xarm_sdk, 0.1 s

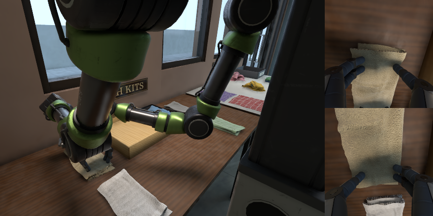R 458 84 30, 0 0 -100, -6 -100 0, 62, tips 0 -40 146, 12 39 146, -12 39 147. L 622 73 30, 0 1 -100, -7 -100 -1, 62, tips 0 40 146, 12 -39 146, -12 -39 146. Base. Camera -102 370 546, 58 -71 -41, -76 -64 4
right.set_servo_cartesian([458.2, 84.5, 30.2, 179.8, 0.1, -3.6])
right.set_gripper_position(418)
right.move_thumb(0.0, -40.0, 145.7)
right.move_index(11.5, 39.0, 146.4)
right.move_middle(-11.5, 39.2, 146.5)
left.set_servo_cartesian([621.8, 72.7, 29.8, -179.7, -0.1, -4.0])
left.set_gripper_position(419)
left.move_thumb(0.0, 40.4, 145.5)
left.move_index(11.5, -39.0, 146.4)
left.move_middle(-11.5, -38.8, 146.3)
base.move(0.0, 0.0, 0.0)

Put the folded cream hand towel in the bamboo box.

right.set_servo_cartesian([458.2, 85.1, 28.1, 179.9, 0.1, -3.6])
right.set_gripper_position(420)
right.move_thumb(0.0, -40.2, 145.7)
right.move_index(11.5, 39.5, 146.3)
right.move_middle(-11.5, 39.3, 146.6)
left.set_servo_cartesian([621.5, 72.2, 25.9, -179.7, -0.1, -3.9])
left.set_gripper_position(421)
left.move_index(11.5, -39.5, 146.4)
left.move_middle(-11.5, -39.4, 146.2)
base.move(0.0, 0.1, 0.0)
